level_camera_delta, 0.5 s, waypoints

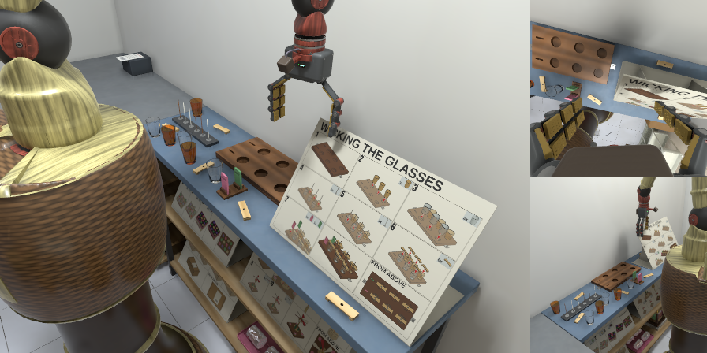R 91 405 793, 0 100 0, 80 0 -60, 132. Camera 666, 0 57 82, 100 -1 0

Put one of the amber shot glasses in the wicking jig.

R478511518500498500460
